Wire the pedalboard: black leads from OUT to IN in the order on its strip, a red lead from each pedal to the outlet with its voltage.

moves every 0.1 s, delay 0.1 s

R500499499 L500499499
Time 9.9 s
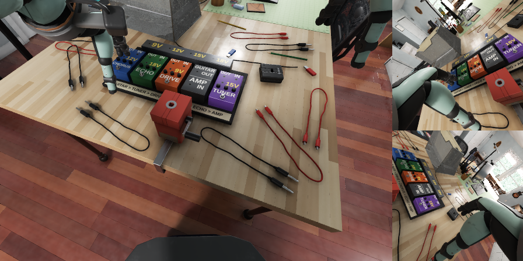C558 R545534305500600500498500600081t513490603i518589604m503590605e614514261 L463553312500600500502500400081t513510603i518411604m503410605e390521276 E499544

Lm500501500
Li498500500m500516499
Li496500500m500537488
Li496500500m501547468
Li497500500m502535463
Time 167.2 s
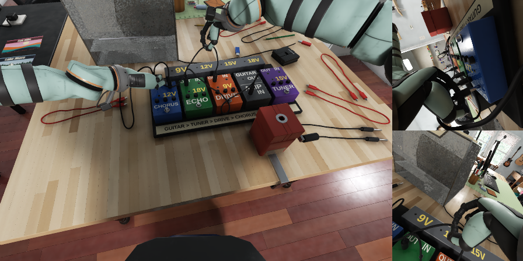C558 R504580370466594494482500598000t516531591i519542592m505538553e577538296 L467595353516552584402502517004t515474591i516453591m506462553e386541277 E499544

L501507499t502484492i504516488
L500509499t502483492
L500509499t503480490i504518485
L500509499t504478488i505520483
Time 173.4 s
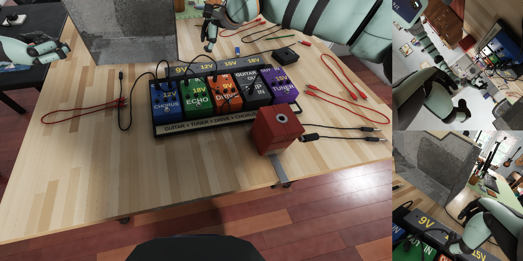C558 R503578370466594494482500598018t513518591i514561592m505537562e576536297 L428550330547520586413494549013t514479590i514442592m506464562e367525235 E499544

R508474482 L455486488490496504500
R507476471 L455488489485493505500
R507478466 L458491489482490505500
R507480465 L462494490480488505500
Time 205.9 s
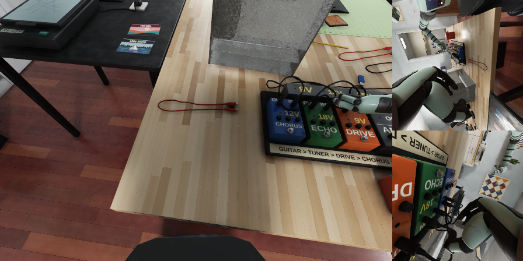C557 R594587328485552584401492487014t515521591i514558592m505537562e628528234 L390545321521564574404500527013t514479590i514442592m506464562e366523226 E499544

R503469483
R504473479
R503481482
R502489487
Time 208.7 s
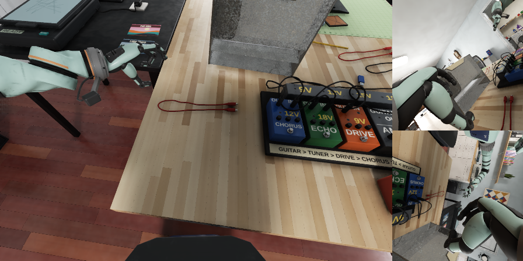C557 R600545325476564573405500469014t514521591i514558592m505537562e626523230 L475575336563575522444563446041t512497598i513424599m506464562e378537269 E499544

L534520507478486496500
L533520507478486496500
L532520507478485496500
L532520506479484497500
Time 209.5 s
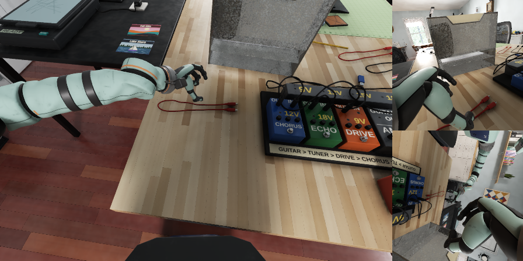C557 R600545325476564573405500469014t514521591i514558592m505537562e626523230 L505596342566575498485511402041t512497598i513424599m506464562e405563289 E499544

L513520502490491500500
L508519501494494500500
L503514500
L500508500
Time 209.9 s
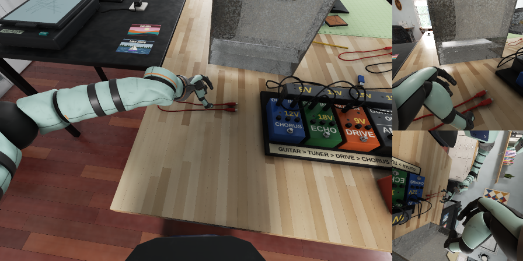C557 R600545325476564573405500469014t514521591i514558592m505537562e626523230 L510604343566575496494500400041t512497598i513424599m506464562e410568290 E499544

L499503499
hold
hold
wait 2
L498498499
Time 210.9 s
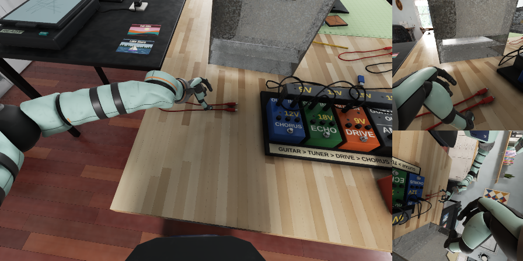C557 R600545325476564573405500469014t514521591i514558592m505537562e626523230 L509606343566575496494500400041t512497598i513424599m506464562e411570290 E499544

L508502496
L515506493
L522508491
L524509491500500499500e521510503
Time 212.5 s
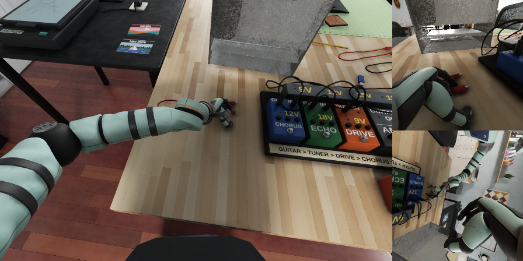C557 R599545325476564573405500469014t514521591i514558592m505537562e626523231 L526619334567574496494500400023t514486597i514437597m506464560e425583289 E499544

L502502498m500500497
L501502500t498505495i499494496m500500504
L500501501t497512497i499496496
L499501502t498506496
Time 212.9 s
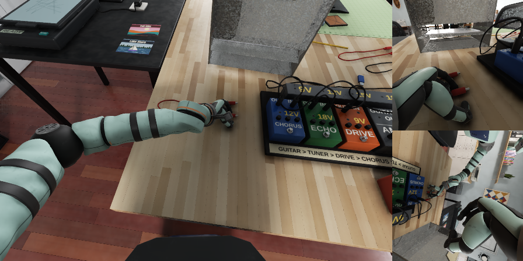C557 R599545325476564573405500469014t514521591i514558592m505537562e626523231 L527620334567574496494500400020t515484593i514438593m506464560e425583288 E499544

L498501502t499496498i500503499
L498501502t500494498i501505499m500499500
L499500502t500492498i501507498m500500498
L500499503t500491498i501509497m500500497
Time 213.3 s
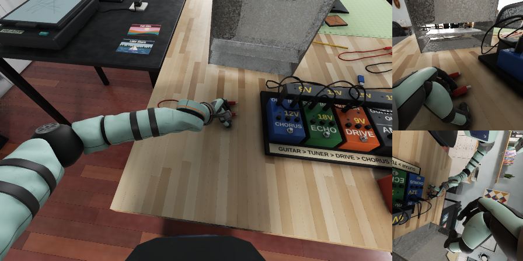C557 R599545325476564573405500469014t514521591i514558592m505537562e626523231 L526620336567575496494500400018t514483590i514441591m506464560e426583289 E499544

L500499503
L500499502t501493499i501507499m500500497
L499498502
L499498502t501495499i501505500m500500497e502495503
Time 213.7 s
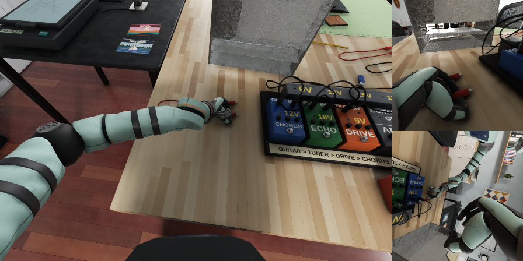C557 R599545325476564573405500469014t514521591i514558592m505537562e626523230 L526620337567575496494500400006t514475589i515449589m506464557e426582289 E499544

L499498502t501493498i501506499
Li501506499m500500498
Lt500496499i500504499m500499498
Lt500497499i500504499
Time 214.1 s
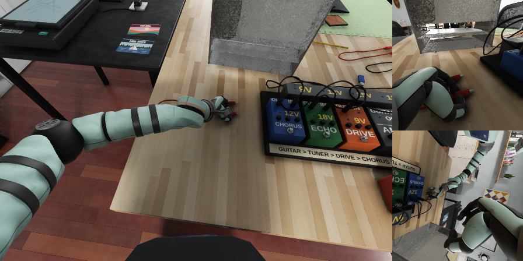C557 R599545325476564573405500469014t514521591i514558592m505537562e626523230 L526620338567574496494500400002t515472589i516452590m506464555e426581289 E499544

Lt500499500i500502500
Li501503499m500499499
L500497499t500496499i501504498
L500493499
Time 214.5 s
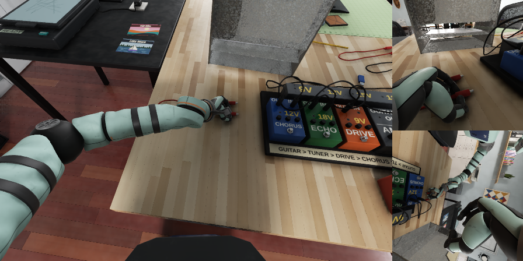C557 R599545325476564573405500469014t514521591i514558592m505537562e626523230 L527620338567574496494500400003t515472590i516452590m506462553e426581289 E499544

L499484499i500505498
L499475499
L499465499t500495498i501505498
L499457499e498474510
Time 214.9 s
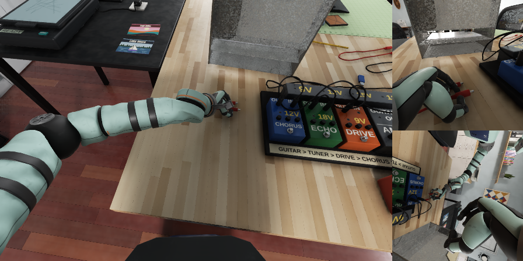C558 R599545325476564573405500469014t514521591i514558592m505537562e626523230 L527612338567574496494500400003t515472590i515452591m506462553e426578291 E499544

L500453499
L500451499
L500452498
L499456499
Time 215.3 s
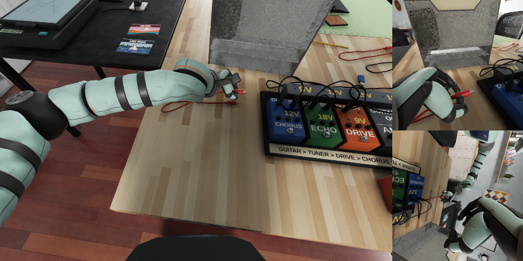C558 R599545325476564573405500469014t514521591i514558592m505537562e626523230 L527590338567574496494500400003t514472590i516452591m506462553e424563295 E499544

L499467499i501506497
L499478499t501494498e501484503
L499488499t501492497i501508496
hold
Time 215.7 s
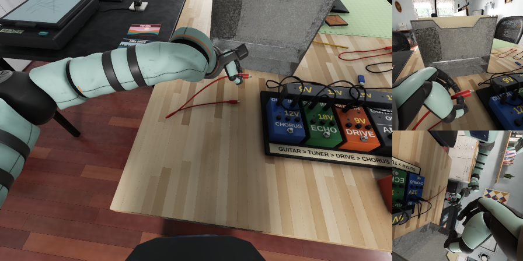C558 R599545325476564573405500469014t514521591i514558592m505537562e626523230 L527580338567574496494500400002t515472590i516452591m506462553e424557296 E499544

Lt501495498i501505497
hold
hold
hold
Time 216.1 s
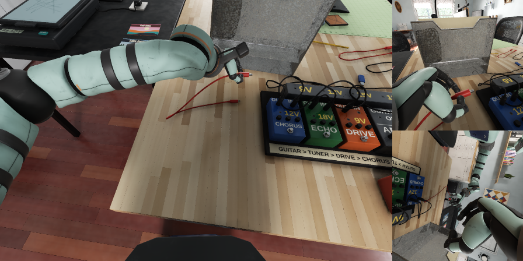C558 R599545325476564573405500469014t514521591i514558592m505537562e626523230 L527579338567574496494500400002t515472590i515452591m506462553e424556297 E499544

L501496494502501501500
L504492488504503502500
L509487480506506504500
L513482473509508506500
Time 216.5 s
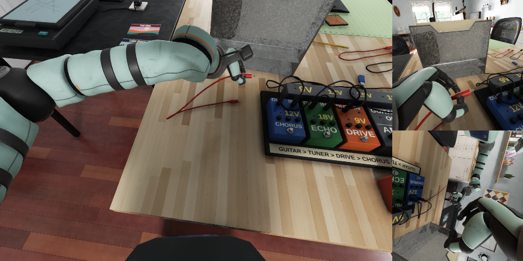C558 R599545325476564573405500469014t514521591i514558592m505537562e626522230 L528578334565576497491504401002t515472590i515452591m506462553e425555297 E499544

L516479466512510508500
L519477461515513509500
L520477461516514509500
L519478464516514509500t500495498i501506497
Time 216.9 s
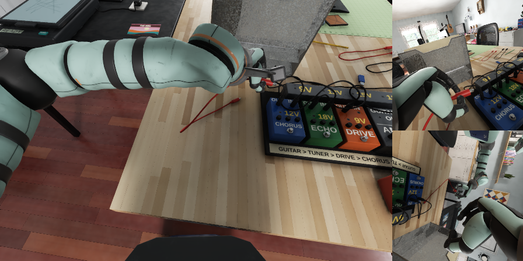C558 R599545325476564573405500469014t514521591i514558592m505537562e626523230 L536569320555584503472521406002t515472590i515452591m506462553e430548298 E499544

L519480467516514510500i501505497
L518482470516514510500e520476499
L517485474516514510500e519478498
L515487479516514510500e518482497
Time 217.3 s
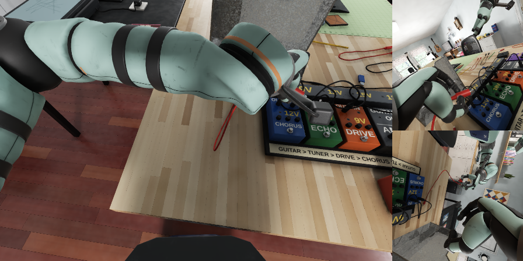C558 R599545325476564573405500469014t514521591i514558592m505537562e626523230 L544562307543589514449537422002t515472590i515452591m506462553e439538298 E499544

L514490483516514510500e515486497
L514492487516514509500e515486496
L513494490516514509500e512490497
L511496494516514510500e511492497
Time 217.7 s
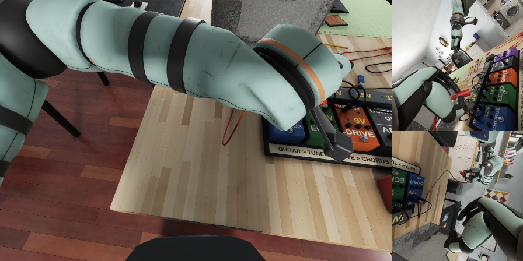C557 R599545325476564573405500469014t514521591i514558592m505537562e626523231 L551558300533589531427545449002t515472590i515452591m506462553e447530296 E499544

L510500498516514510500e510493497
L510501502516514509500
L508504506516514509500
L507506509516514509500
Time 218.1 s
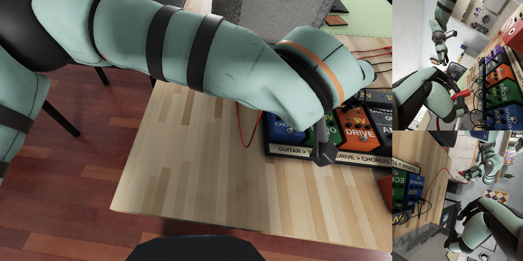C557 R599545325476564573405500469014t514521591i514558592m505537562e626523231 L555559301529585544413543474002t515472590i515452591m506462553e450527295 E499544

L506509513516514510500
L506511517517514510500
L505513521517514509500i501506496
L503515525516513509500t500494498i501507496
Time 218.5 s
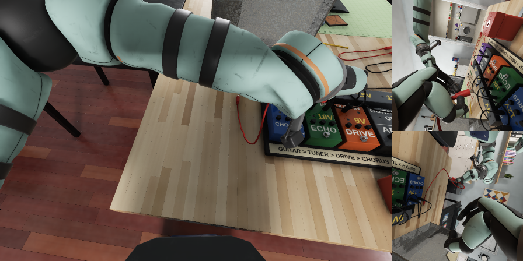C557 R599545325476564573405500469014t514521591i514558592m505537562e626523230 L559564309528576558405532503002t515472590i515452591m506462553e452527295 E499544

L501518529516513510500t500495498i501506496
L501520530515513510500
L501522528513511508500t500494498i501507496
L500524523511509506500t501493497i502508495
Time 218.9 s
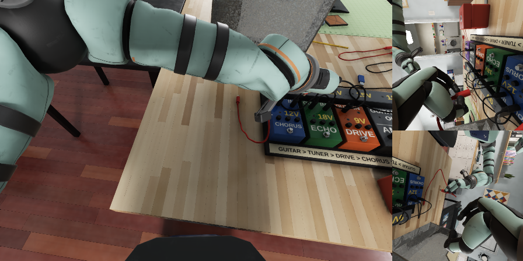C557 R599545325476564573405500469014t514521591i514558592m505537562e626523230 L560572322530566569405514528002t515472590i515453591m506462553e454527295 E499544

L499523515508506504500t501491497i502509495
L499520507504504502500t501493497i502508495
L498514502t500495499i500505497
L498508500501500500500
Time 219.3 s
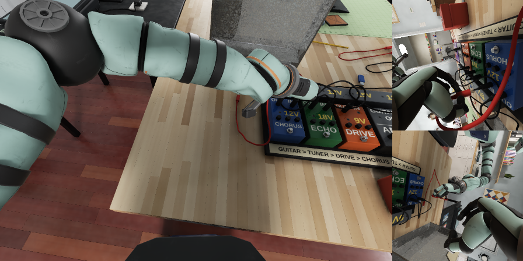C558 R599545325476564573405500469014t514521591i514558592m505537562e626523230 L560582329533560573407506537002t515472591i517453591m506462553e456532295 E499544

L499503499
hold
hold
Lt500494497i501506496
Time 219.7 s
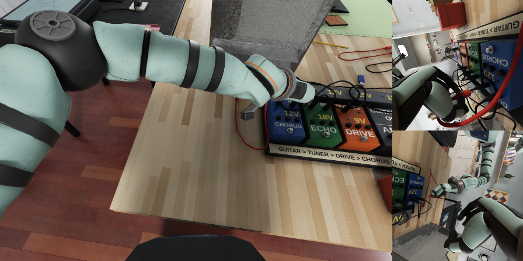C557 R599545325476564573405500469014t514521591i514558592m505537562e626523230 L560584329533560573407506537003t515472591i516453591m506462553e456535296 E499544

hold
hold
L497502497
L496506496499500501500
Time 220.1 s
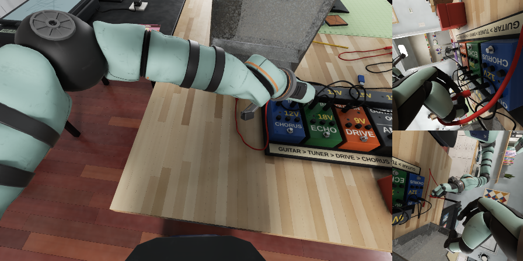C557 R599545325476564573405500469014t514521591i514558592m505537562e626523230 L560584329533560573407506537003t515472591i516453591m506462553e456535296 E499544

L495511496t500493497
L495515496499500501500t501492496i501506498
L496516497
L497514497
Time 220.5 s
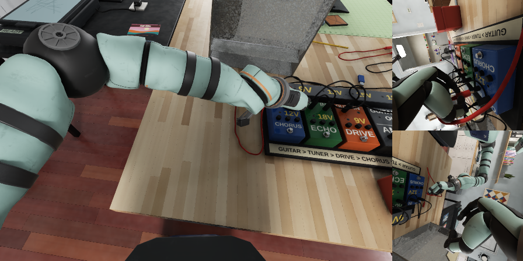C557 R599545325476564573405500469014t514521591i514558592m505537562e626523230 L559591328532562572407505536002t515472591i515452592m506462553e455539296 E499544

L498510498t500494497i501505497
L499506499i501506497
hold
hold
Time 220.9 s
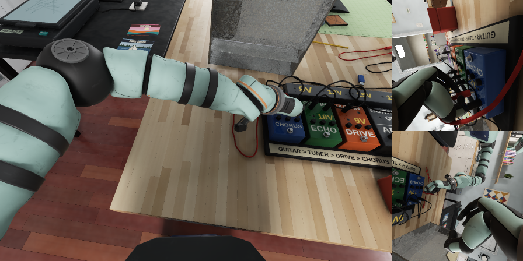C557 R599545325476564573405500469014t514521591i514558592m505537562e626523230 L558595327532562572407505537002t515472591i515452592m506462553e454544297 E499544

hold
L499501500500500498500
L500504501500500495500
L501504501
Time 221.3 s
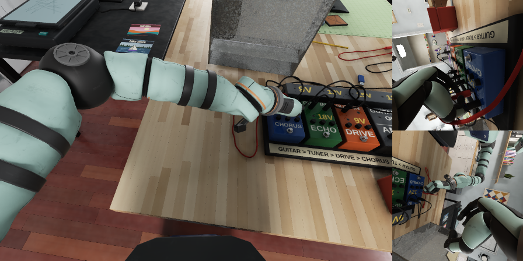C557 R599545325476564573405500469014t514521591i514558592m505537562e626523230 L559596328533561572407507536002t515472591i515452592m506462553e454545297 E499544

L502503501
L504502501
L504502501
L501502500
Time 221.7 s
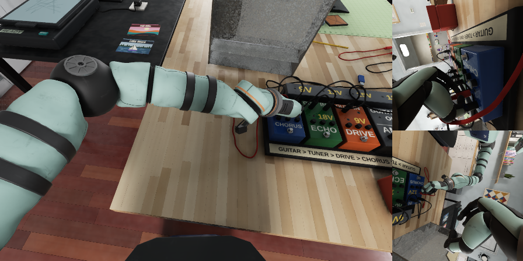C557 R599545325476564573405500469014t514521591i514558592m505537562e626523230 L560598329534560572407509537002t515472591i515452592m506462553e454550296 E499544

L499502499
L498503499
L498503499t501492497i501507496
Lt501491496i502508495
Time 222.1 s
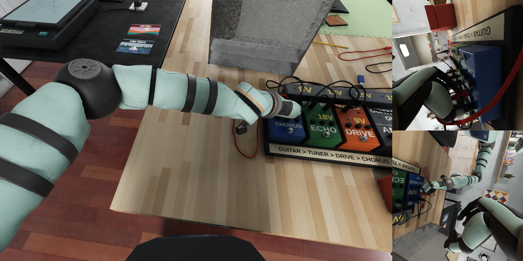C557 R599545325476564573405500469014t514521591i514558592m505537562e626523231 L560599329534560572407509536002t514472591i515452592m506462553e455551296 E499544

L499500498t501490495i502509494
Lt501489495i502510494
Lt502488494i502511493
hold
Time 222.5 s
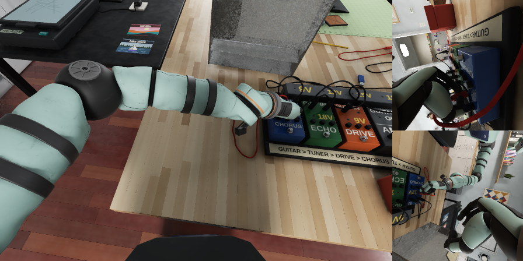C557 R599545325476564573405500469014t514521591i514558592m505537562e626523231 L560600329534560572407509536002t514472591i515452592m506462553e455552296 E499544

hold
hold
hold
hold
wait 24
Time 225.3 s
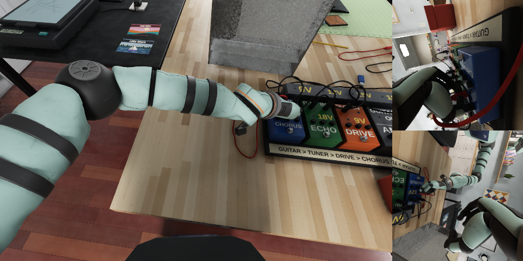C557 R599545325476564573405500469014t514521591i514558592m505537562e626523230 L560600329534560572407509536002t514472591i515452592m506462553e455552296 E499544

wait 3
L500499500t502485492i503514491
L500500500t504478485i505520484m500500501
L500502499t505474481i506524480
L499503499i506524479
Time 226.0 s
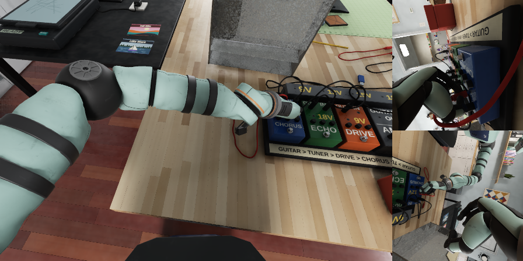C557 R599545325476564573405500469014t514521591i514558592m505537562e626523231 L561600329534560572407509536002t514472591i515452592m506462553e455552296 E499544

L499503499
Lt505473480m500500499
hold
hold
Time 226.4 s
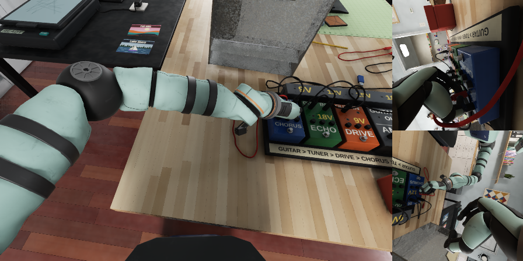C557 R599545325476564573405500469014t514521591i514558592m505537562e626523231 L561600329534560572407509536002t514471591i515452592m506462553e455552297 E499544

L499504499
L498504499
L498504499
L498503499i506526477
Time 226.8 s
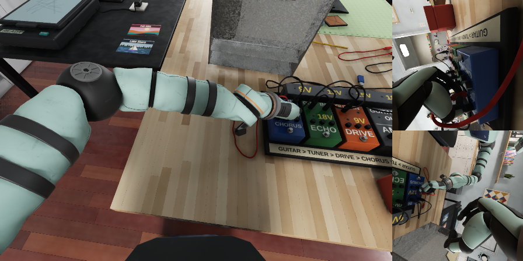C557 R599545325476564573405500469014t514521591i514558592m505537562e626523231 L560600329534560572407509537001t513470591i515451593m506462553e455553297 E499544

L497502499
L497503499
L498503500
L499502501
